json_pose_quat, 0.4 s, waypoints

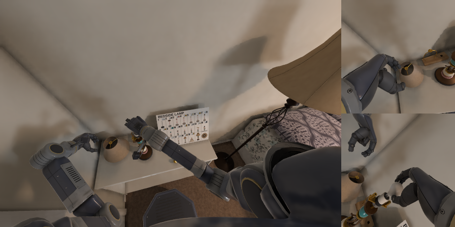R 488 106 380, 51 21 -83, 59 62 52, 39, tips 14 20 124, 24 73 126, 6 74 126, -10 43 56, -22 41 51. L 462 328 323, 4 -20 -98, -98 -17 0, 44, tips 15 -17 124, 24 -76 126, 6 -77 126, -10 -40 66, -21 -39 59. Base. Camera 108 -16 922, 62 -15 -77, -23 -97 0
{"right": {"position": [0.488, 0.106, 0.380], "rotation": [0.203, 0.385, 0.876, 0.207], "gripper": 0.039, "thumb": [0.014, 0.020, 0.124], "index": [0.024, 0.073, 0.126], "middle": [0.006, 0.074, 0.126], "ring": [-0.010, 0.043, 0.056], "little": [-0.022, 0.041, 0.051]}, "left": {"position": [0.462, 0.328, 0.323], "rotation": [0.067, 0.762, -0.640, 0.080], "gripper": 0.044, "thumb": [0.015, -0.017, 0.124], "index": [0.024, -0.076, 0.126], "middle": [0.006, -0.077, 0.126], "ring": [-0.010, -0.040, 0.066], "little": [-0.021, -0.039, 0.059]}, "base": [0.000, 0.000, 0.000]}

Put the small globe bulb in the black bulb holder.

{"right": {"position": [0.488, 0.108, 0.378], "rotation": [0.253, 0.597, 0.747, 0.148], "gripper": 0.024, "thumb": [0.016, 0.031, 0.122], "index": [0.023, 0.067, 0.124], "middle": [0.006, 0.067, 0.124], "ring": [-0.010, 0.044, 0.055], "little": [-0.021, 0.041, 0.051]}, "left": {"thumb": [0.014, -0.017, 0.124], "index": [0.024, -0.076, 0.125], "middle": [0.006, -0.076, 0.126], "little": [-0.021, -0.040, 0.059]}}
